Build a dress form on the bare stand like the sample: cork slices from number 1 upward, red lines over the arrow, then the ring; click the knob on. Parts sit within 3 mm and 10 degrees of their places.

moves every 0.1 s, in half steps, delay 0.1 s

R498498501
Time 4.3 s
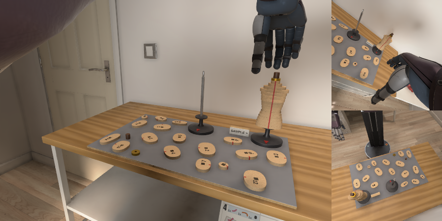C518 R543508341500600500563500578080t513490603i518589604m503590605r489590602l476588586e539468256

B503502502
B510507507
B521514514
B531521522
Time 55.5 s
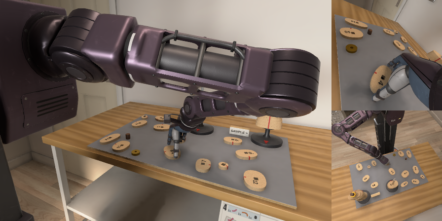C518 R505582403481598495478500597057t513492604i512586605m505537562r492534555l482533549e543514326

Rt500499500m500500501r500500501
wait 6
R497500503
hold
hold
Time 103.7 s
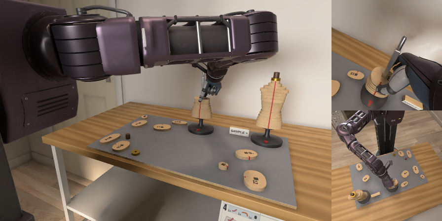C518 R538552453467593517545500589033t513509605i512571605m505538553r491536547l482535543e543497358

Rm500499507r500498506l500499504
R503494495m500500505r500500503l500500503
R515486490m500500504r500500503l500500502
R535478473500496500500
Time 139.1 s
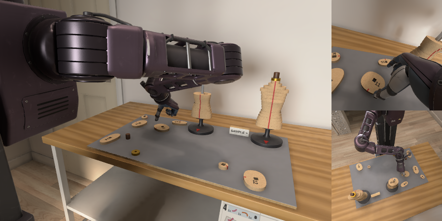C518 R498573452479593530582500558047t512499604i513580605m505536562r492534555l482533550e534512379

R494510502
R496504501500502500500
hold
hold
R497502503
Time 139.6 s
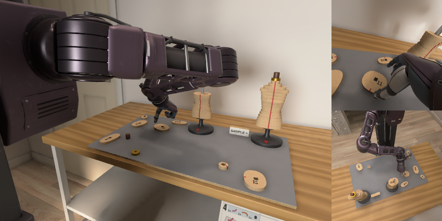C518 R498574453479593531583500555047t512499604i513580605m505536562r492534555l482533550e533514380

R495510507
R488530513
R480550517500502500500t500506500i500493500
R483550514
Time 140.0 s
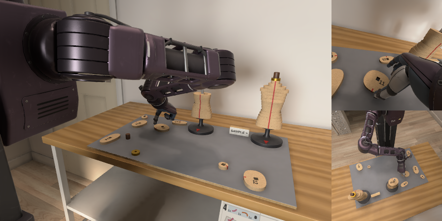C518 R497578454479593531583500555047t512499604i513580605m505536562r492534555l482533550e532515381

R491538508t500505500i500493500
R497518500502502499500t500505500i500493500
R497508497i500493500
hold
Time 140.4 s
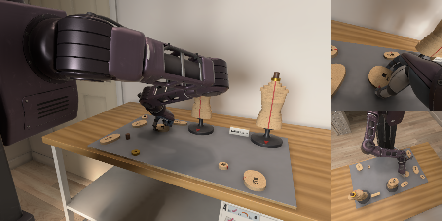C518 R495584456480593531584500554037t513504604i513573605m505536562r492534555l482533550e529520384

Rt500509500i500489500m500500498r500500498l500501499
Rt501515500i501485500m500500497l501500498
R500490500r500500498l501500498e503490500
R500474500500498500500t500515500i501484499m500500497r500500498l501500498e507478499
R508444501500496500500t500515499r500500498l500500498e515462493
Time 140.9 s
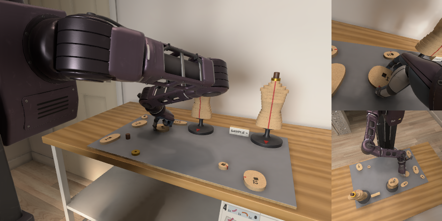C518 R496583456480593531584500554036t513505605i513571606m505537559r492534553l483533548e529519384

R520412502499490498500m500500497r500500498l500500498e526440481
R535386504497486497500
R542376506496482498500m500500497r499500498l500500498
R546372505497480500500
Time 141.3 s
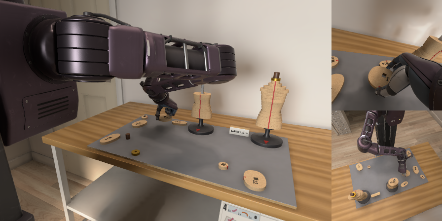C518 R500567456479593529580499560036t512505605i512571606m505537556r492534551l482533546e534507379

R548372504497478500500m500500498r500500498l500501498e524426454
R552372503497478497500e518426456
R552374503497480497500
R555376501497480497500m500501499r500501499l500501499
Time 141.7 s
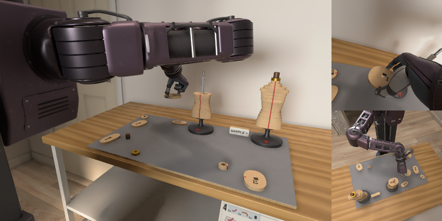C518 R509546457476594525572500569036t512505605i512571606m505537554r492534549l482534544e538496372

R558380498499478498500
R567394493500474500500
R576414488501472502500
R580446483503474503500r499501499
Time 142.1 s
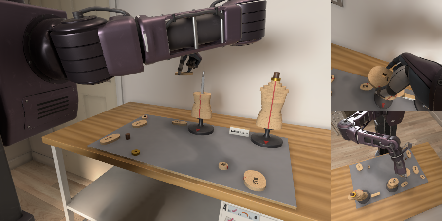C518 R521523457474594520562500579037t512505605i512571606m505538553r492535548l482535543e540488365

R574480479503476503500
R557504481503480503500
R537516485503486503500
R518512490503492503500
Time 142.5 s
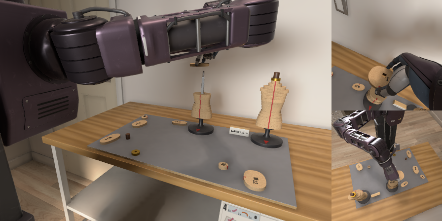C518 R536517453468593517547500588037t512505605i512571606m505538553r491536547l482535543e542490358

R505508496
hold
hold
hold
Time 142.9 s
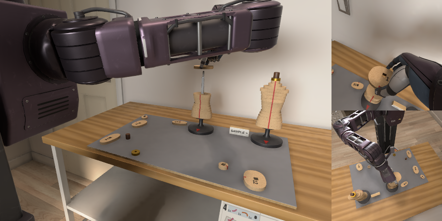C518 R537519452466593517545500589037t512505605i512571606m505538553r491536547l482535543e542491357

R497506500500496500500
R497514500500494500500
R497524500e502506499
R497530500e502504496
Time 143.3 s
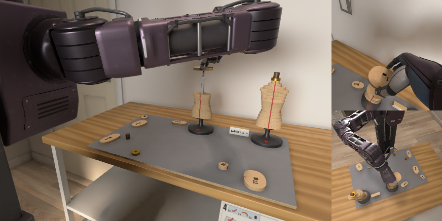C518 R537520452466593516543500590037t512505605i512571606m505538553r491536547l482535543e542492358

R497530500
R497530500
R497530500
R497534500
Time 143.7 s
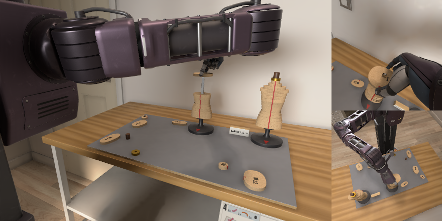C518 R537527452466593516543500590037t512505605i512571606m505538553r491536547l482535543e543493357

R497544500
R497556500
R497560500
R497556500t500512500i502489499
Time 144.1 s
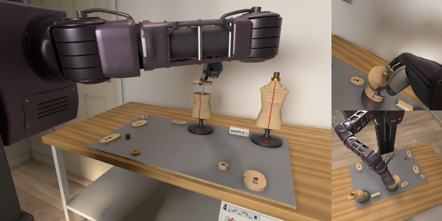C518 R537536452466593516543500590037t512505604i512571605m505538553r491536547l482535543e543497357

R497544500t500504500i501496500
R496530498t500499500i500501500
R496514498t500497500i499503500
R497504500t500495500i499505500
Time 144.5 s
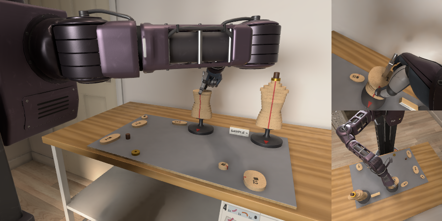C518 R537544452466593516543500590040t512503604i512573605m505538553r491536547l482535543e543500357

Rt501492500i500510500m500499504r500500503l500500502
Rt501496500i501507500m500498506r500499503l500499502
Rm500499506r500499506l501498505
R505494493m500500505r500500504l500499503
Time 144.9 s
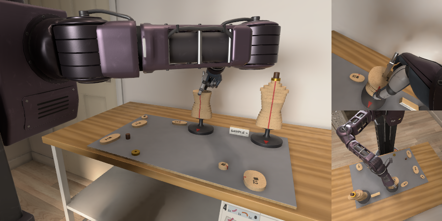C518 R537544452466593516543500590049t513497604i513581606m505536558r491534551l482534545e543501357

R518484487m500501504r500500503
R538474468500512500500r500500502l500500501
R559466440499528498500l501500501
R564472412500544497500l501500501
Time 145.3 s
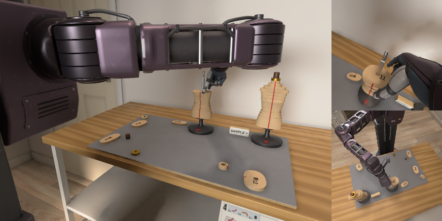C518 R542541449467593517547500589049t513497604i513581605m505537562r491534554l482533548e544500354

R556486390500554497500r500500501l500500501
R539508378499558498500t500502500i500498500r500499501l500500502
R524526370497558500500t500507501i500493501m500500499r500499500l500500501
R514538368498554501500t500502500i500499500m499500500r500500501
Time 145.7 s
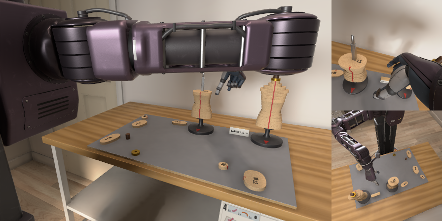C518 R553540428476593527574500567047t513498605i513580606m505537562r491534555l482533549e545500335

R507544366500552500500t500507501i500494501m500500499r500500499
R505548366500552500500t500501500i499500500m500500501r501500500
R502550365498552501500t500506500i500494500m500500499r500500499l501500499
R500552369498554501500t500510500i500490500m500500497r500500497l501500498
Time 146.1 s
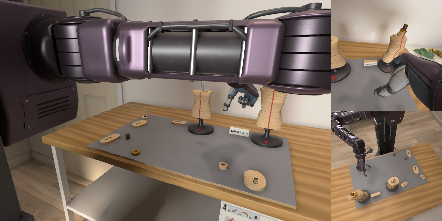C518 R556548403487593535593499537040t513503605i512575606m505537562r492534555l482533549e540502313

R500554369498554501500t500497499i500503499m500500501r500500501l500500501
R498554371498556501500m500500502
R499556368498556501500r500500502
R498556379499554498500
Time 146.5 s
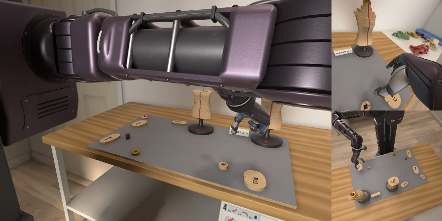C518 R556558378499593538600500502041t513503605i512576606m505537562r492534555l482533550e532502296

R498560395499548498500
R499554428498536501500
R501544460498524501500
R501530486
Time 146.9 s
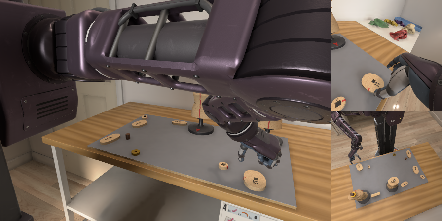C518 R557568359510593536596500473043t513501604i512577605m505537563r492534556l482533550e525501288

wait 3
Re487536488
Re487536488
R501500504
R502500506
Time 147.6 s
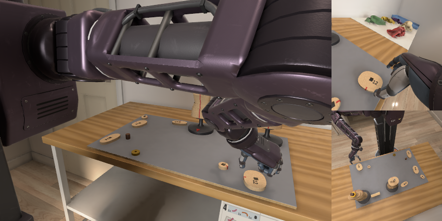C518 R557571358511593535596500470043t513501604i512577605m505537563r492534556l482533550e526501289

hold
hold
hold
R501508510
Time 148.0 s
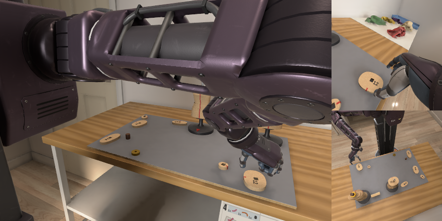C518 R557571359511593535596500470043t513501604i512577605m505537563r492534556l482533550e526501290

R503520519500498500500
R506542532
R508560538t499506500i500495500
R504560530
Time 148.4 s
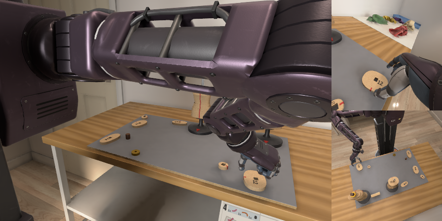C518 R558577362511593536596500471043t513501604i512577605m505537563r492534556l482533550e530503294

R500544516t500506500i500495500
R497522503t500505500i500495500
Ri500495500
Rt500502500
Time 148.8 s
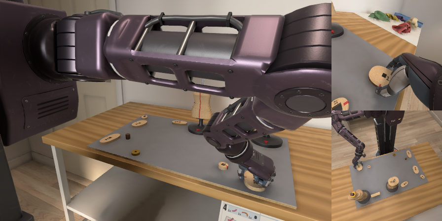C518 R559584365511593536596500471034t512507604i512572605m505537563r492534556l482533550e535505302

Rt501507500i501491500m500500498r500500498l501500498
Rt500513499i501486499m500500497
R498490504r500500497l501500498
R496476508500498500500t500515499i501485499m500500497l500500498
R494450524500490500500t501515499r500500498l500500498
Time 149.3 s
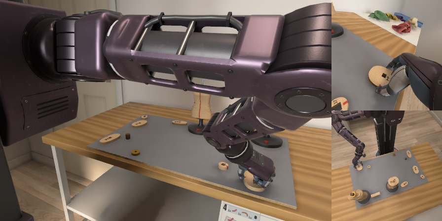C518 R559583365511593536596500471033t512508604i512570605m505537560r492534553l483533548e535504301

R489424549500480500500m500500497r500500498l500500498
R485406573500470500500r500500498l500500498
R481402589502462499500
R477404597502458499500m500500498r500500498l500501498
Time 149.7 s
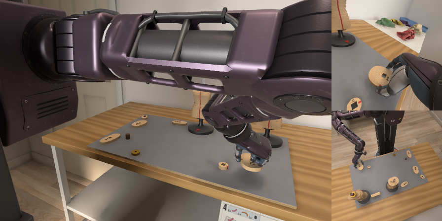C518 R557571373507593536598500482033t512508604i512570606m505537557r492534551l482533546e534503300

R476406602503456500500
R476408602503456500500
R476408602503454500500m500500498r500501499l500501499
R474410603503454500500
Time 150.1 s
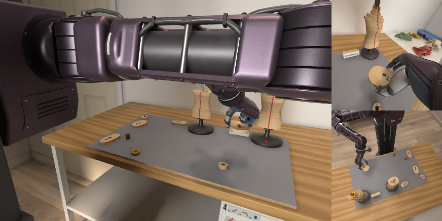C518 R553553392496592538599500510033t512508604i512570606m505537555r492533549l482534544e537503306

R473412604503454500500
R471412605503454500500m500501499r500501499
R471412605503454500500
R471416608501452502500e517474588
